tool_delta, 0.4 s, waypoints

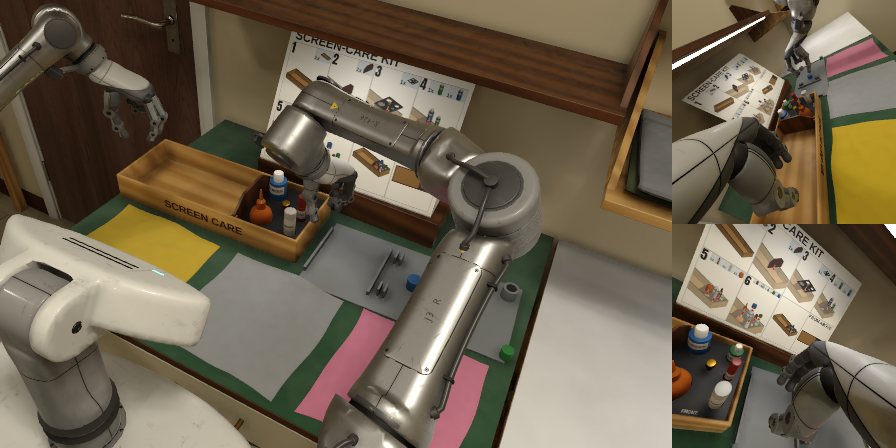R 35 652 798, 0 100 0, 69 0 72, 40, tips 14 23 134, 25 79 135, 7 79 135, -11 43 71. L -349 610 948, 0 100 -1, -99 0 -12, 35, tips 14 -25 134, 25 -76 135, 7 -76 135, -11 -43 71. Base. Camera 800, 6 65 76, 100 -9 0

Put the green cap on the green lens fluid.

R350531516500499511499t500500500i500499500m500499500r500500500 L500500500500500500501t500500500i500500500m500500500r500500500 B500500500
